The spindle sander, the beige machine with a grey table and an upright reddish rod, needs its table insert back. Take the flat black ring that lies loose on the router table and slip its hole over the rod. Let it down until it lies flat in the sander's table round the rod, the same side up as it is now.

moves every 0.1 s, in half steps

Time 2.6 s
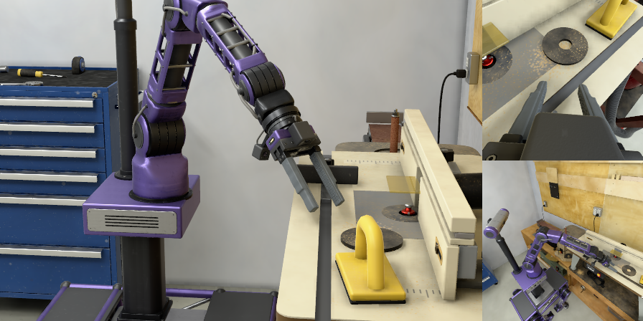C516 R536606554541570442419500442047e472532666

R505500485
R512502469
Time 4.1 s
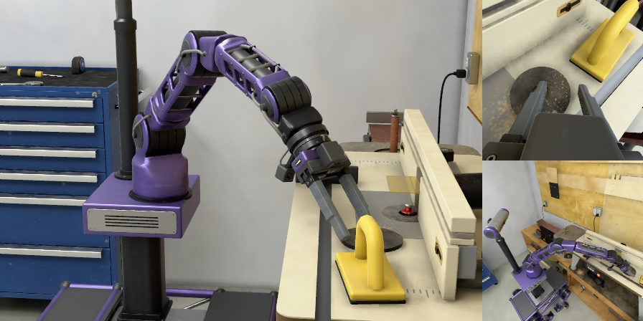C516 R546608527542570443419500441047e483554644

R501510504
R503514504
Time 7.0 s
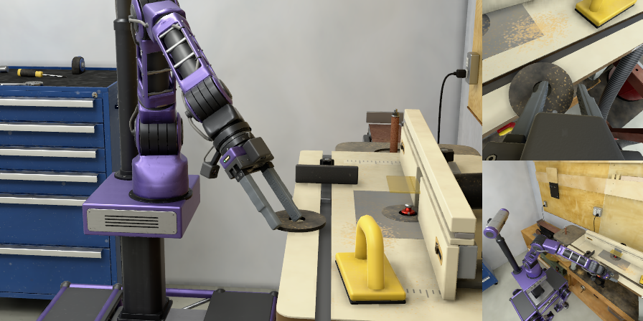C516 R520611548552571452433499426045e456535656

hold
R498502500
hold
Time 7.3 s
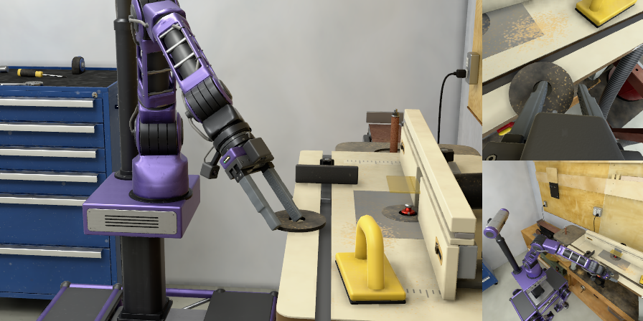C516 R520611548552570452433499426045e456535656

hold
R498488502
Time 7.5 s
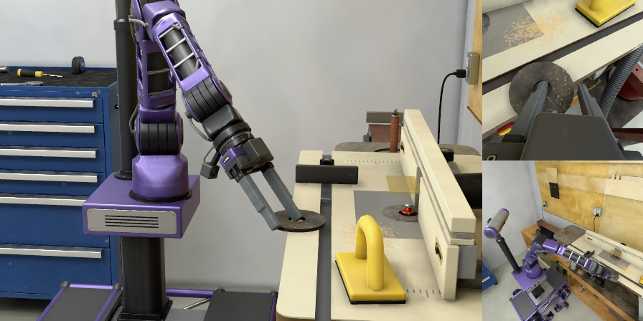C516 R520611548552571452433500426045e456535656

R495478505502500500500
R493474507501502494500
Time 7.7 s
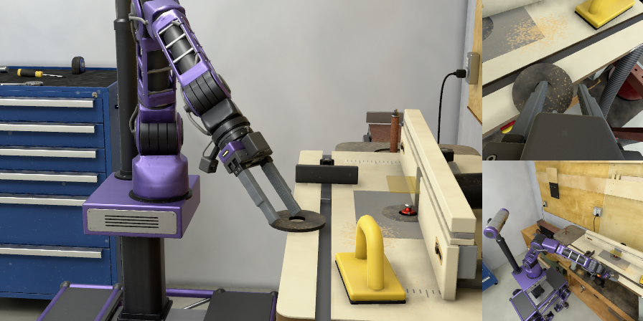C516 R519608549553570452432500426045e456535657

R490484512504506487497
R486490521509516472500
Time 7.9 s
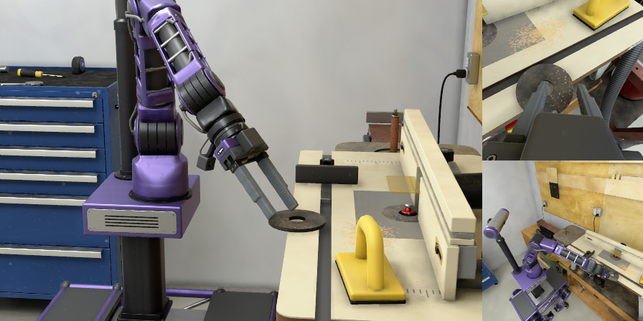C516 R518606551556568452430507429042e454534659

R485490527516526454496
R481492530519530443500
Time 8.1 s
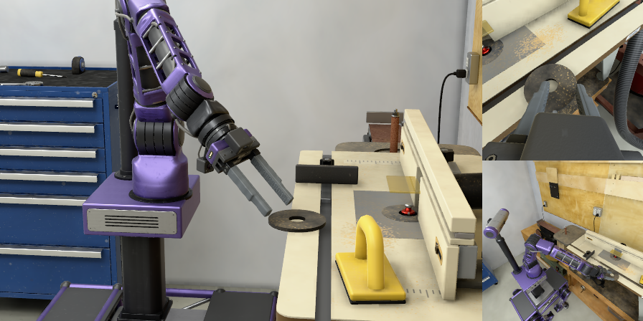C516 R516605554562559449426525438039e449532661

R483496530521530439497e408504508
R485498527523530439500
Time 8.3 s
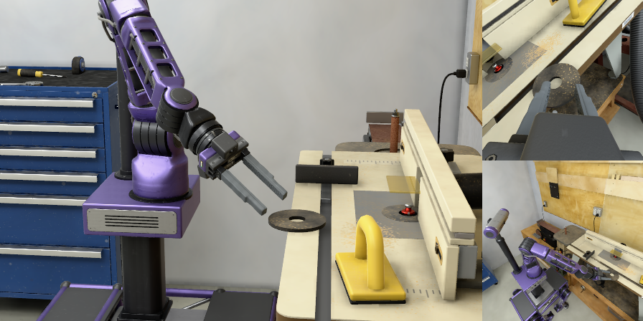C516 R514605557569548446427546449036e439532662

R490498524525526440497
R494500522527522442500
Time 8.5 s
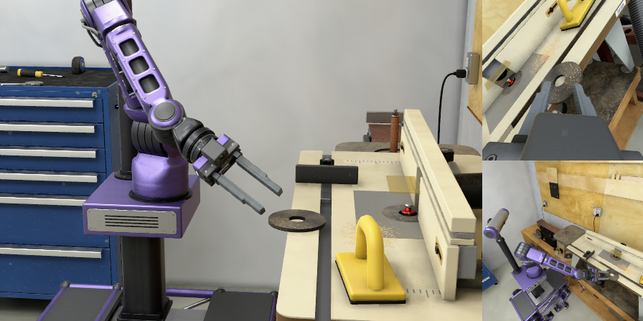C516 R513605560573538443435566462033e430534661

R495506517527518442497
R496510513529514439500
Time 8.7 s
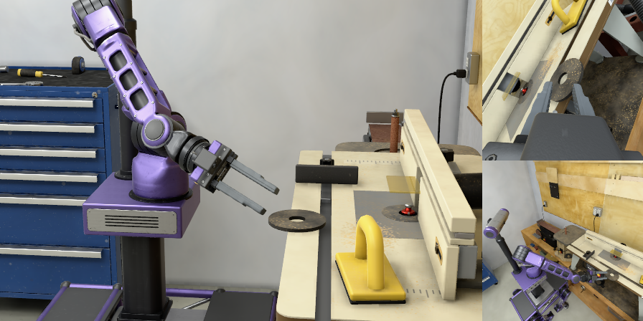C516 R513606562576528442450582473030e426537660

R496516511529512437500
R498518511527512440500e453550458
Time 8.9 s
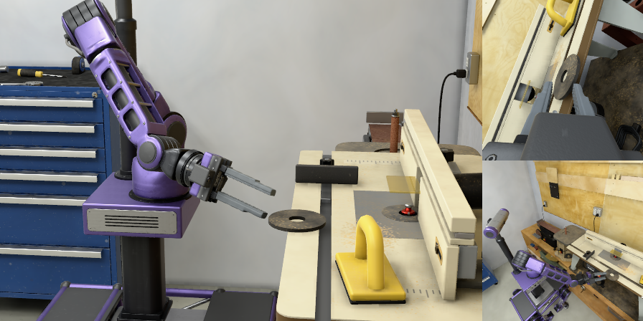C516 R512608563579516440470594485030e421541656

R500518510526510446496
R497514507520506455500
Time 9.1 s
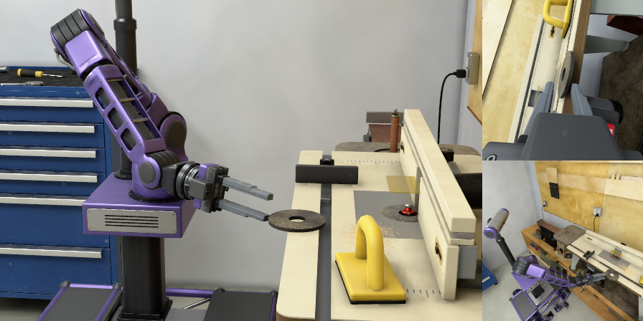C516 R512609564579506439488599495026e416546652

R499512504514504467500
R498508502509502482500
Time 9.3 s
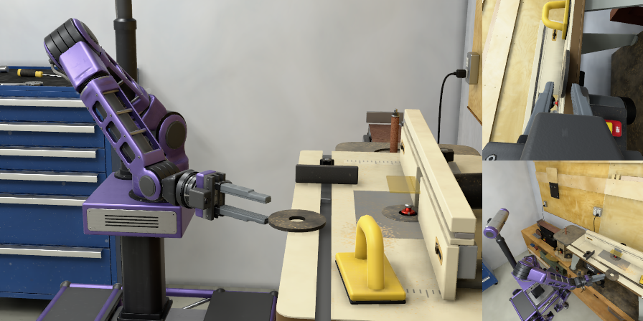C516 R512611564578501438499600500026e414551649

hold
hold
hold
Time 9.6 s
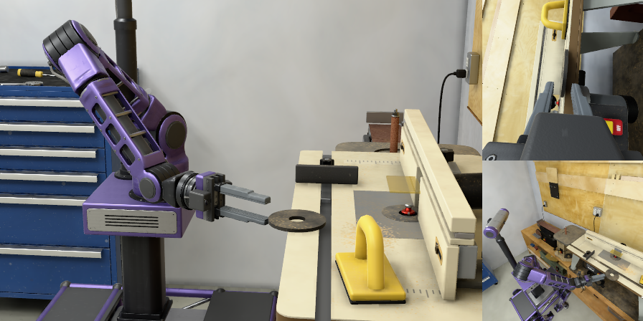C516 R512611564578500438500600500026e413552648

R512502488
R524504475500500500494
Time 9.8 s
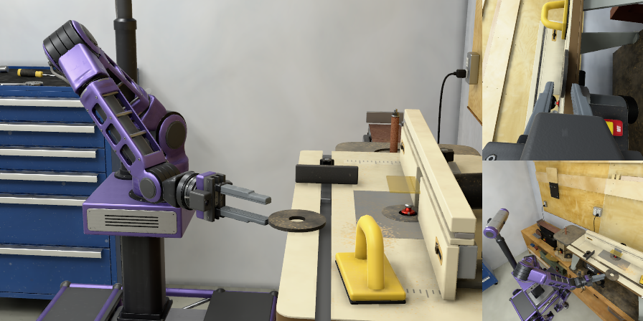C516 R513611563578500438500600500026e414552647

R526504475e510520478
R519502484
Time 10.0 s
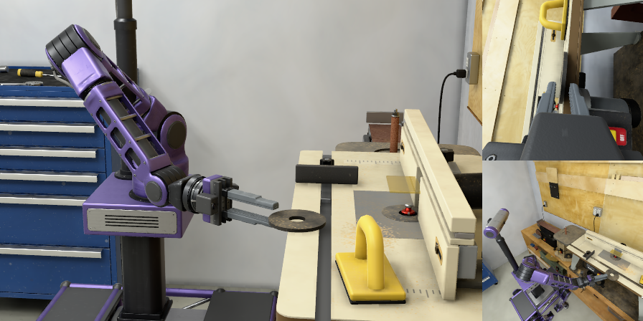C516 R516611560578500438500600500020e415554645

R511500492
hold
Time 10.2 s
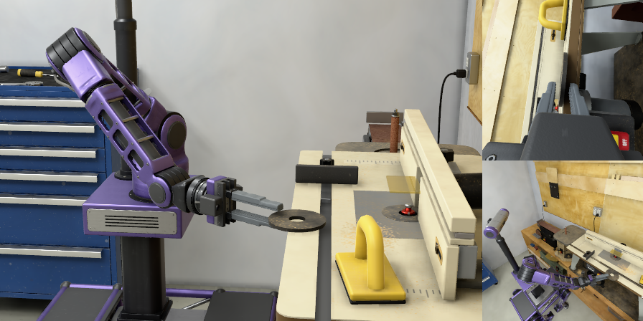C516 R517611559578500438500600500020e416555644

hold
R500500500500500500480
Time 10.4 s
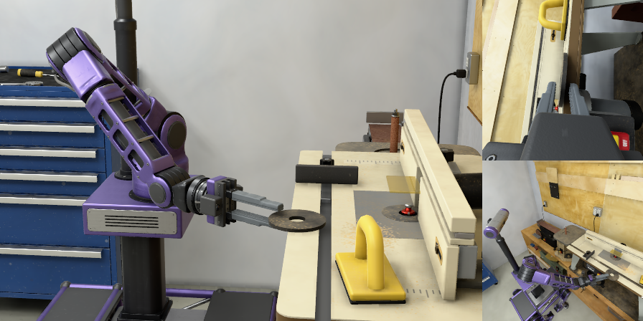C516 R517612559578500438500600500020e416555644

hold
hold
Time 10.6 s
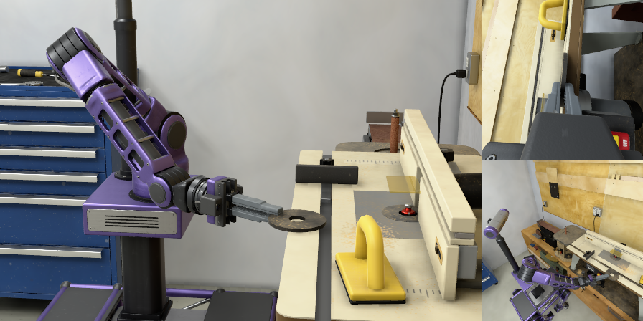C516 R517611559578500438500600500006e416555644

hold
hold
R500494500
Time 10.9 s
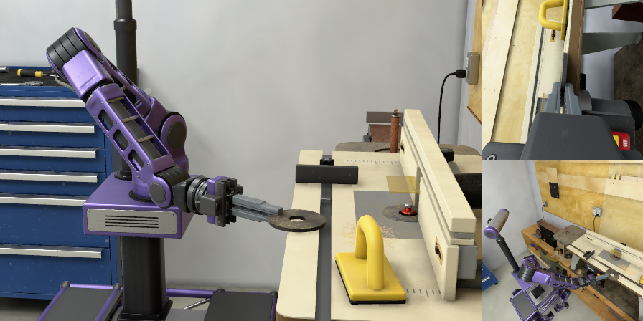C516 R517611559578500438500600500005e416555644

R500486500
R500478500
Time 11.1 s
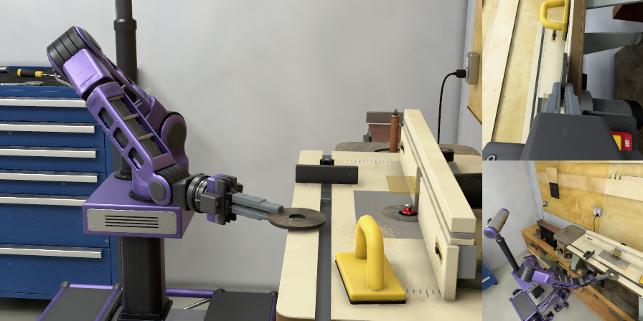C516 R517610559578500438500600500005e416554645

R500476500
R500484500
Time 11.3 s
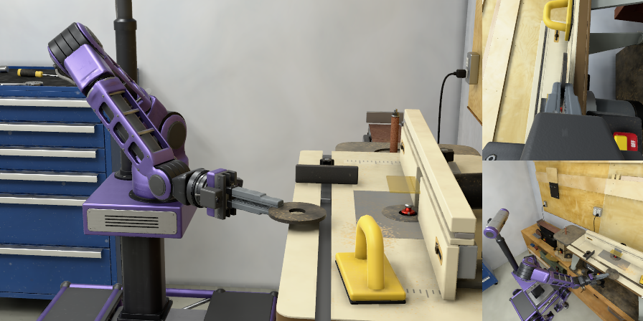C516 R517607559578500438500600500005e416552646

hold
R500498500
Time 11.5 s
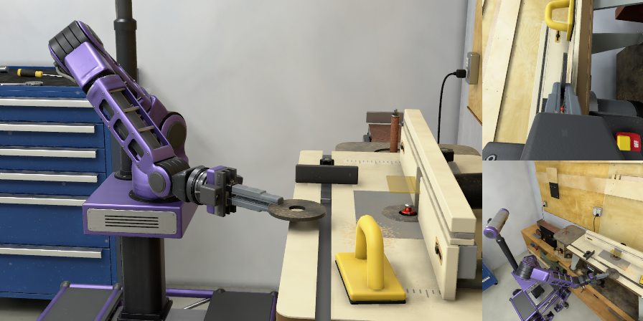C516 R517607559578500438500600500005e417552647

hold
R501496504498498500500
R503478514498490500500
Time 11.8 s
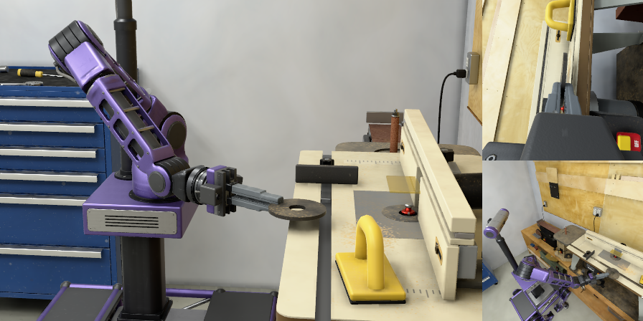C516 R517606559579500438500600500005e416552647

R506456531500480500500e474492523
R511440557500466500500e466488533
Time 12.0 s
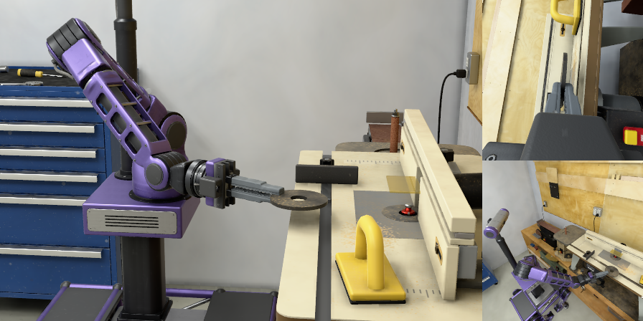C516 R518602563583500444500600500005e414550649

R518436580500454500500e472484536
R528456601500448500500
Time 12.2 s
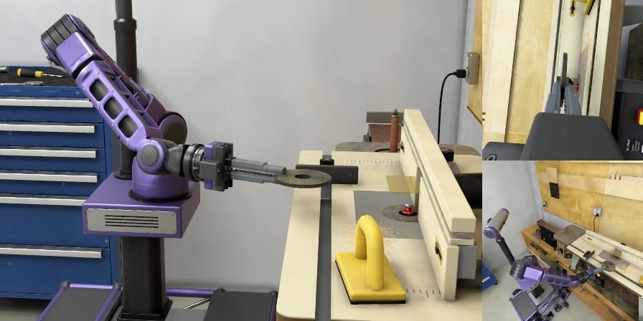C516 R520594571591500458500600499005e411548653

R535482615500446500500
R542494620502444500500
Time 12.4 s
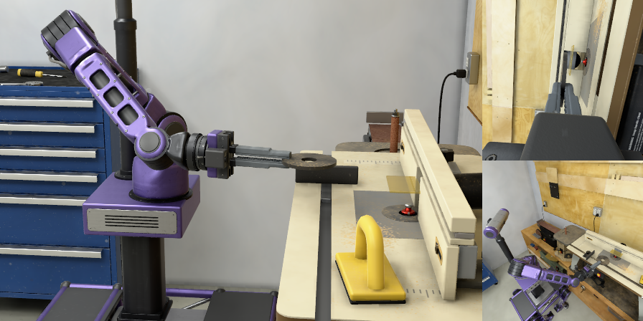C516 R523592583597500477500600499005e411547655

R546496619502446500500
R547498617500450500500
